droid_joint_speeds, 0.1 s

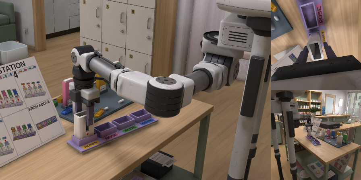R joints -86 93 88 116 -94 -91 82, 632 205 100, 0 0 -100, -93 38 0, 51. Torso joints 666. Base. Camera 18 1185 702, 37 -84 -39, -91 -42 5

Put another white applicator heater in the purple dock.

[0.04, 0.12, -0.23, -0.05, -0.21, -0.16, -0.02, 0.57, 0.000, 0.000, 0.000, 0.00]
